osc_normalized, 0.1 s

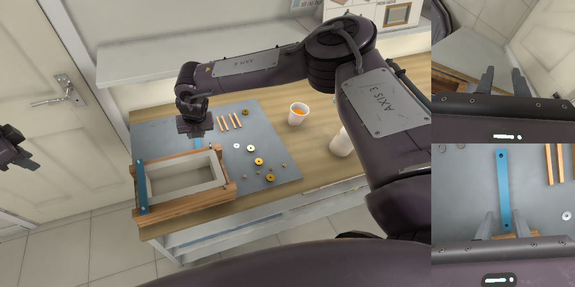R 589 -81 80, 27 -2 -96, -12 -99 -1, 33. L 528 361 200, 17 0 -99, 85 51 14, 32. Base. Head -16 54. Camera 128 -19 661, 56 -16 -81, -28 -96 0

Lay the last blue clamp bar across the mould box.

[0.000, 0.001, -0.004, -0.006, -0.005, 0.007, 0.40, 0.000, 0.000, 0.000, 0.000, 0.000, 0.000, 0.43, 0.000, 0.000, 0.000, 0.000, 0.000]
